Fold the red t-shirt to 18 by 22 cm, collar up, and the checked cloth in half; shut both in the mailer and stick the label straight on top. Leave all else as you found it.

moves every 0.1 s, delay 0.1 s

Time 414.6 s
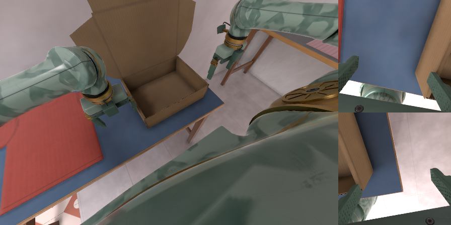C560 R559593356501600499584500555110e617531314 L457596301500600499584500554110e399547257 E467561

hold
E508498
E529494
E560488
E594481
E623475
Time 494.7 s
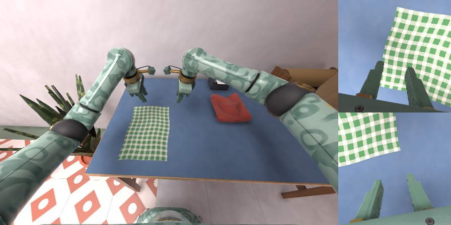C549 R512600361482597515500485599038e579550307 L470600361519597516499516401040e426577298 E500549

R481505469495500498500 L481506468494499503500
R481507469495500498500 L483508469494500503500
R481512470495500498503 L484512470494500502500e478505487
R482518471495500498500 L486518471494500502500
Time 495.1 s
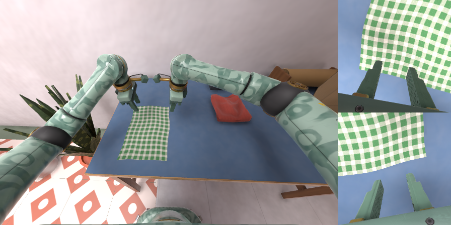C549 R503603348486599509501491600038e575550308 L463602349514599509500510400040e414578293 E500549

R484523471495500499500 L487523472494500502500
R486524474496500499500 L489525475495500501500
R488524477496500499500 L491524478496500501500
R490520482497500500500 L493521483497500501500
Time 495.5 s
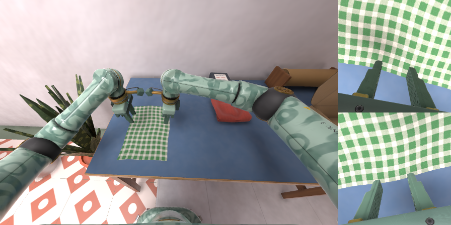C549 R497612337488599503500497600041e571554308 L457612338512599503500503400040e406582286 E500549

R493516486498500500500 L496516488498500500500e498511489
R497508492 L498508493e500508493
R499503497499500500500 L499502497499501500500
L500500499
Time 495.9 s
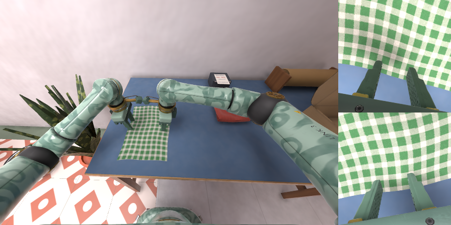C549 R495617332488599501500499600041e569558307 L456617334512599501500501400040e405587281 E500549

hold
hold
R500504499 L500504500
R500510499 L500510500
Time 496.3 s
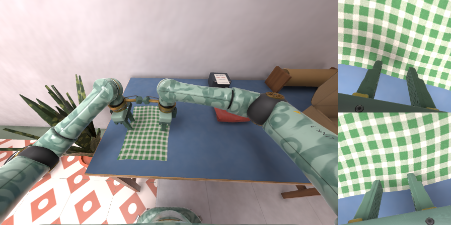C549 R495618332488599500501500600041e569558307 L456618334512599500499500400040e405586281 E500549

R500513500 L500513500
R500511500 L500512501
R500507499 L500507500
hold
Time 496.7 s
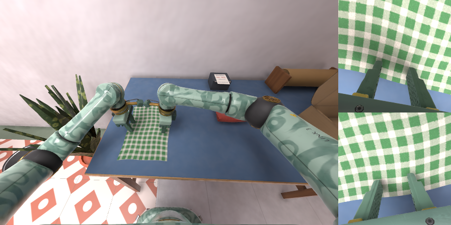C549 R495623332488599500500500600041e569561306 L456623334512599499499499400040e406589279 E500549

hold
hold
R500500500 L500500500
R500501500 L500502500
R500502500
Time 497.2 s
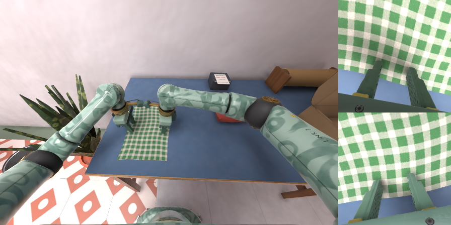C549 R494623332488599500500500600041e569561306 L456623334512599500499500400040e407590279 E500549

R500503499 L501502499
R500503499 L501503499
R500503499 L500503499
R500502500 L500502500
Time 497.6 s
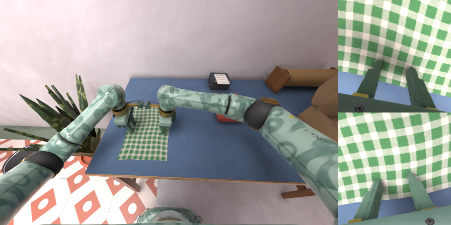C549 R494624332488599500501500600041e568562306 L456625334512599500499500400040e407591279 E500549

R499503500500500500497 L500503500
R499503500500500500504 L500503500500500500494
hold
R500503500
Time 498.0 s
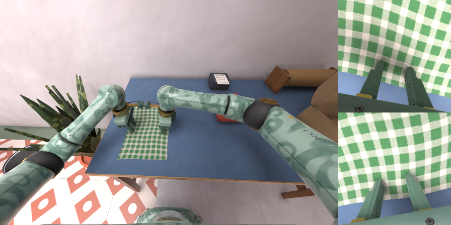C549 R494625333488599500501500600036e568563306 L456625334512599500499500400034e407591279 E500549

hold
L500502500
R500502500
hold
hold
R500503500
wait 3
R500502500 L500503501
hold
R500503500
L500502500
hold
hold
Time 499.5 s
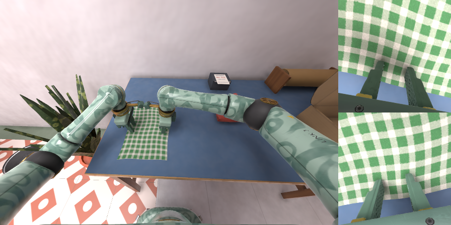C549 R494625332488599500501500600036e568562306 L456625334512599499499499400035e407591279 E500549

hold
hold
R500502500
L500503500
R500503500
hold
L500502501
hold
hold
L500503500
hold
R500502500 L500502500
hold
R500503500
hold
L500503500
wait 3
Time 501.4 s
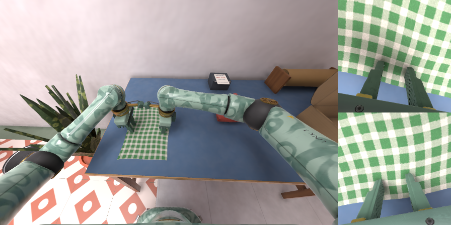C549 R494624332488599500501500600036e568562306 L456625334512599499499499400034e407591279 E500549

L500502500
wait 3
R500502500 L500503500
hold
R500503500
hold
L500502500
hold
hold
L500503500
hold
R500503500500500500504 L500503500500500500494
hold
R500503500500500500506 L500502501
hold
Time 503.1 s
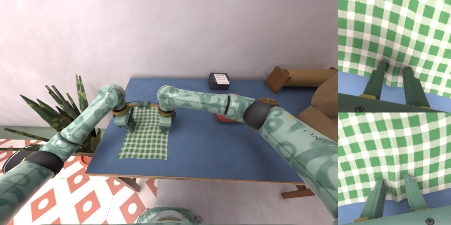C549 R494625333488599500501500600029e568563306 L456625334512599499499499400029e407591279 E500549

R500502500500500500504 L500502501501500500494
hold
R500503500 L500503500
hold
hold
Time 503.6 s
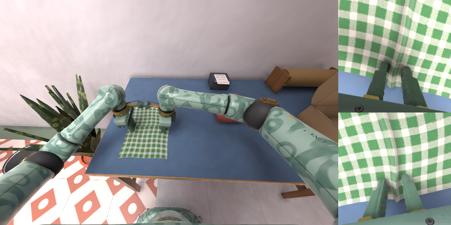C549 R494625333488599500501500600024e568563306 L456625334512599500500500400023e407591279 E500549

L500502500
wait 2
R500503500500499500504 L500503500500500500494
hold
R500503500500500500506
hold
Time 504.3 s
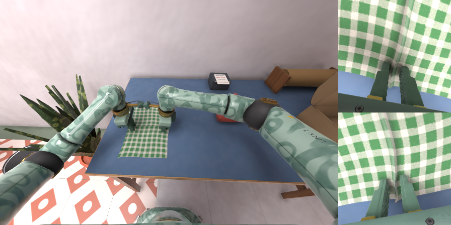C549 R494625333488599500500500600018e568563306 L456625334512599500500500400018e407591279 E500549

R500503500500500500504 L500502501500500500494
hold
L500503500500500500497
hold
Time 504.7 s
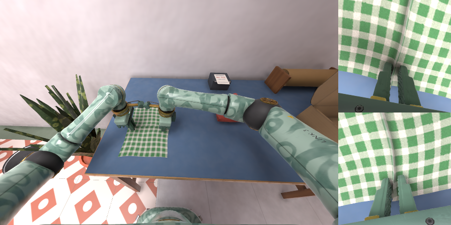C549 R494624332488599500500500600012e568562306 L456625334512599499500500400012e407591279 E500549

R501503500500500500504 L499502500501500500497
hold
L500503500500500500504
hold
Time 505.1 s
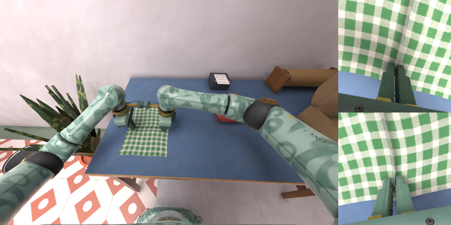C549 R494624332488599500500500600008e568563306 L456625334512599500500500400004e407591279 E500549

R500503500500500500490 L500503500500500500495
hold
hold
hold
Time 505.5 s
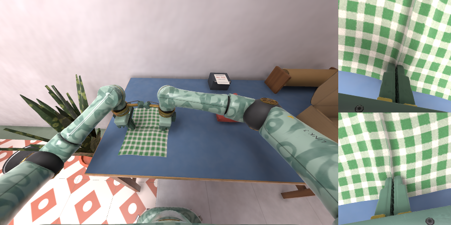C549 R494624332488599500500500600002e568563306 L456625334512599501500501400002e407591279 E500549

L500502499
hold
L500503499
hold
R501502500
L500503499499500500500
R500503500
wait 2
R500497500 L499497499
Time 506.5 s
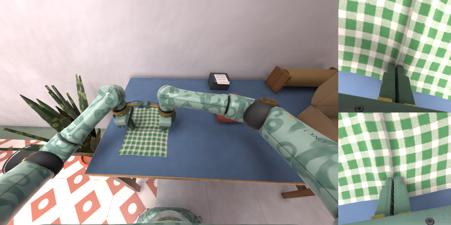C549 R494624332488599500500500600002e568563306 L456625334512599500500500400002e407591279 E500549

R501490500 L499490499
R501480500 L499480499
R501474500 L499473499
R501470500500500499500 L499470499
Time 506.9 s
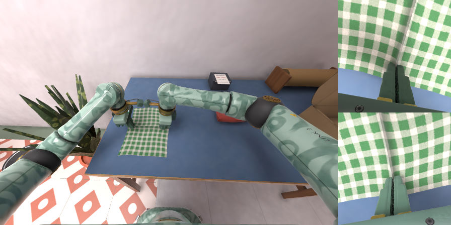C549 R494620332488599500500500600002e569560306 L456621334512599500500500400002e405588280 E500549

R501467500 L499467499
R502466500 L499466499e492476513
R502465499 L499465499e493475512
R503465499500499499500 L500465499e493472513
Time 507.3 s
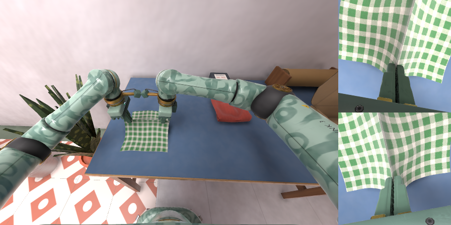C549 R495607333488599500501500600002e570552308 L456607334512599500500500400002e401578285 E500549

R503465500 L501464498e491466513
R504466499 L502465498e491464512
R505466499 L503466498
R506468499 L504468497
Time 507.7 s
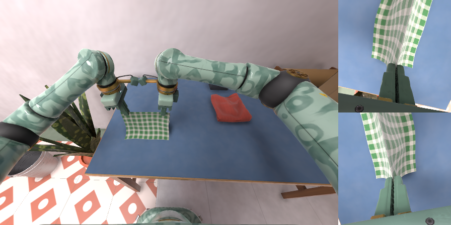C549 R495593333488599500500500600002e571542309 L457593333512599500500500400002e398566290 E500549

R508470499 L506470496
R512473497501500500500 L510472495
R517473494502500500500 L515472494502500500500e504471509
R523474492503500499500 L521473492503500500500
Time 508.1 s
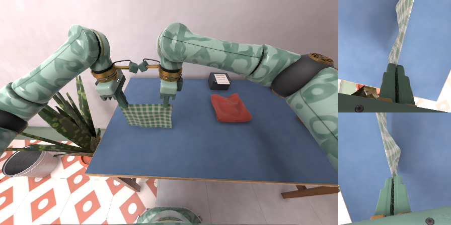C549 R498580332488599501500499600002e574534309 L460581332512599500500500400002e398554294 E500549

R527475491504500499500 L525474490504500500500
R530478490504500499500 L527477490504500500500
R531479490504500499500 L529479490504500500500
R531482491503500499500 L529482490504500500500
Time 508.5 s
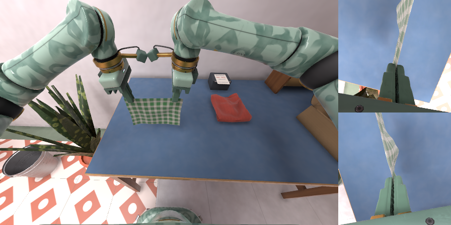C549 R508570329488599506500494600002e584527306 L469570329512599506500506400002e402545298 E500549

R531484491503500499500 L529484491504500500500
R531487492503500499500 L529486492503500500500e523488511
R531488493503500499500 L529487493503500500500
R532489494503500499500 L529488494503500500500
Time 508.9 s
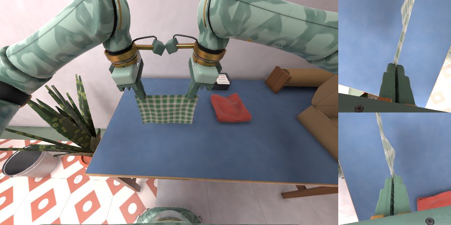C549 R520563325488599511500489599002e596523300 L482563325513599511500511401002e410538303 E500549

R533490494503500499500 L530489494503500500500
R534491494503500499500 L532491494504500500500
R535492494503501499500 L532492494504500501500e530490507
R533494495503501499500 L531493495503500501500
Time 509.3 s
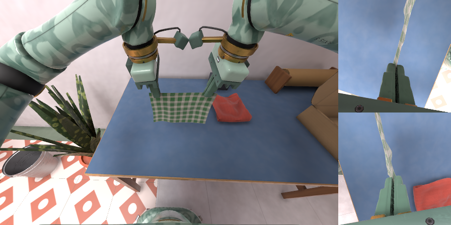C549 R533559323488598516500484599002e607521293 L495559323513598515500515401002e421532306 E500549

R530496496503500499500 L528494496503500500500
R525498497 L523497497
R519499497501500499500 L517498497502500500500
R511499499 L509499499
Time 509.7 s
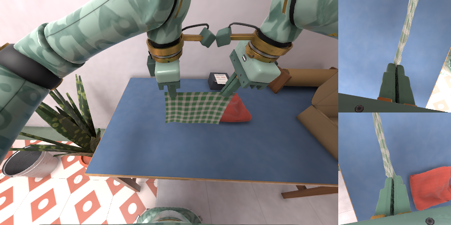C549 R545557321488597519500480598002e617523285 L506557321512598518500519402002e431529308 E500549

hold
hold
R501500500
hold
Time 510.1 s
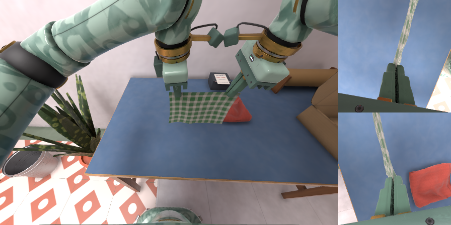C549 R548557321488597520500480598002e619523283 L509557321512597520500520402002e434529308 E500549

hold
hold
hold
B500498500
B500494500
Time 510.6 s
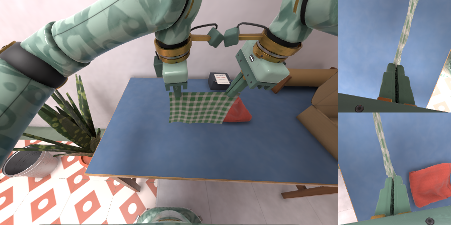C549 R548557321488597520500480598002e619523283 L509557321512597520500520402002e434529308 E500549

B500490500
B500485500
B500481501
B500476501
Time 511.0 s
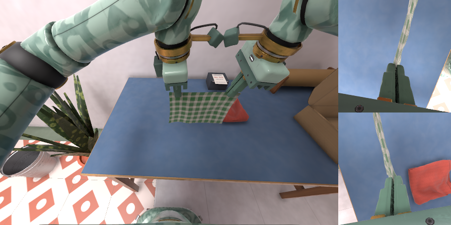C549 R548557321488597520500480598002e618523283 L509557321512597519500520402002e433529308 E500549

B500472500
B500468500
B500464501
B500461501
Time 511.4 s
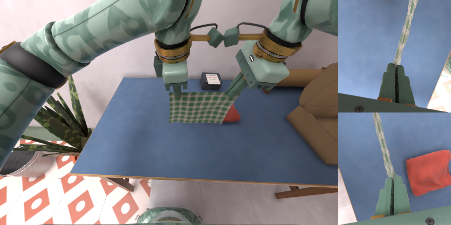C549 R548557321488597520500480598002e617523283 L509557321512597520500520402002e432529308 E500549

B500457501
B500454501
B500451501
B500448501
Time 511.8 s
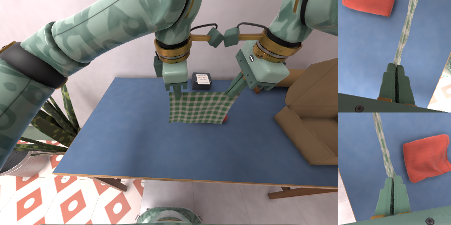C549 R548557321488597520500480598002e616523283 L509557321512597520500520402002e431529308 E500549

B500445501
B500442501
B500440501
B500439501
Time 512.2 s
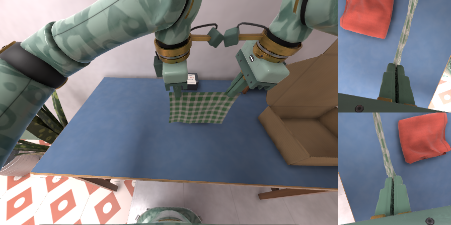C549 R548557321488597520500480598002e616523283 L509557321512597520500520402002e431529308 E500549

B500438501
B500436502
B500436502
B500435501
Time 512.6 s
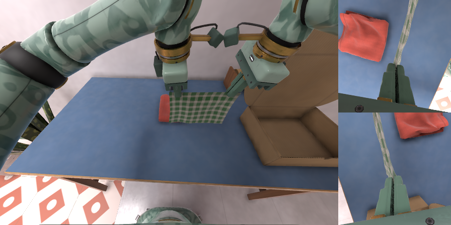C549 R548557321488597520500480598002e615523283 L509557321512597520500520402002e431529308 E500549

B500435501
B500435501
B500435501
B500435501
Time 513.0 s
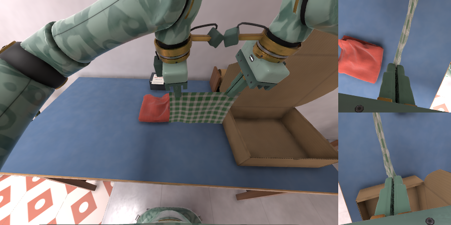C549 R548557321488597520500480598002e615523283 L509557321512597519500520402002e431529308 E500549

B500437501
B500438501
B500439502
B500441502
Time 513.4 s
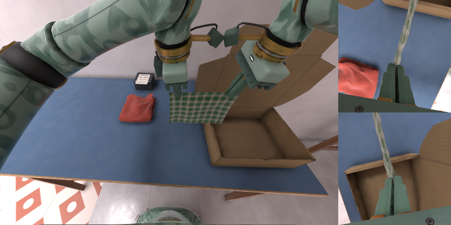C549 R548557321488597520500480598002e616523283 L509557321512597520500520402002e431529308 E500549

B500444501
B500446501
B500448501
B500451501
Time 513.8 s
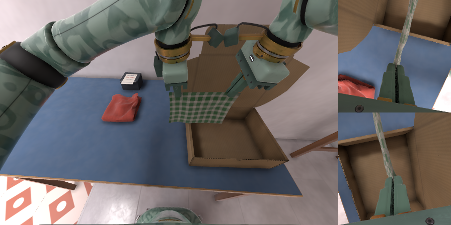C549 R548557321488597520500480598002e616523283 L509557321512597520500520402002e431529308 E500549

B500455501
B500459500
B500462500
B500466501
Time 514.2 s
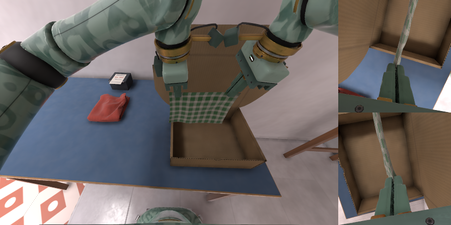C549 R548557321488597520500480598002e617523283 L509557321512597520500520402002e432529308 E500549

B500470501
B500473501
B500478500
B500482500
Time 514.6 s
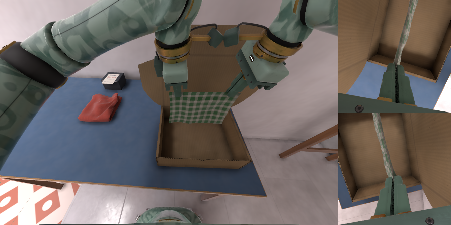C549 R548557321488597520500480598002e617523283 L509557321512597520500520402002e433529308 E500549

B500487500
B500491500
hold
hold
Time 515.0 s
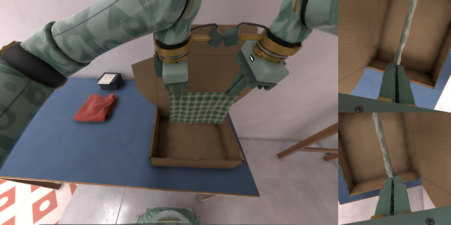C549 R548557321488597520500480598002e618523283 L509557321512597520500520402002e433529308 E500549

hold
R501502501502500500500 L501502502502500500500
R503506504504501500500 L503506504504501500500
R504510507506501500500 L504510507506501500500
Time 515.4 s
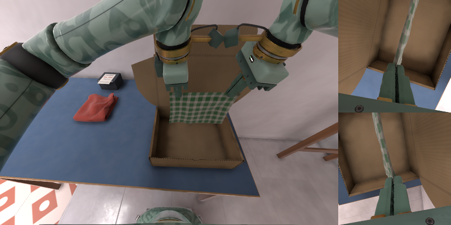C549 R548557321488597521500479598002e619523283 L510558322513597521500521402002e434529308 E500549

R504513509507501499500 L505513510508501500500
R505516510509501499500 L505516512509501500500
R505518511509501500500 L506517512509501500500
R504518511508501500500 L505517512508501500500
